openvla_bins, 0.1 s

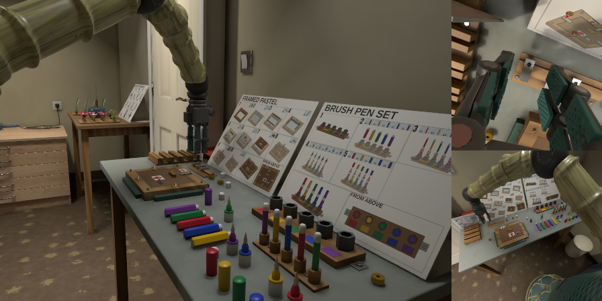R -103 -12 1256, -2 98 20, 53 18 -83, 40. Camera 1124, 2 -98 -21

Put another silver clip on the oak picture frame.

128 130 128 128 128 128 91
